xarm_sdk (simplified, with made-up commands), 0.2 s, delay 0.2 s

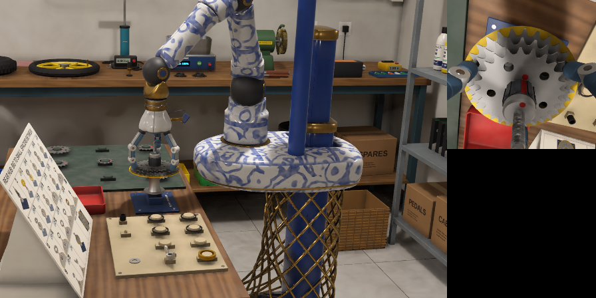R 379 245 116, 0 -1 -100, 23 97 -1, 102, tips 0 -60 147, 50 29 147, -51 29 147. Base. Camera 602 2030 689, -22 -93 -28, -98 21 4
arm.set_servo_cartesian([378.9, 244.9, 116.4, -179.6, 0.2, 166.5])
arm.set_gripper_position(609)
arm.move_thumb(0.0, -60.1, 146.9)
arm.move_index(50.1, 28.8, 146.9)
arm.move_middle(-51.1, 29.1, 146.6)
base.move(0.0, 0.0, 0.0)

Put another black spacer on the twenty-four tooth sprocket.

arm.set_servo_cartesian([378.9, 244.8, 116.5, -179.6, 0.2, 166.5])
arm.set_gripper_position(653)
arm.move_thumb(0.0, -62.2, 146.9)
arm.move_index(54.3, 31.7, 146.9)
arm.move_middle(-54.4, 31.4, 146.6)
base.move(0.2, -0.2, 0.0)
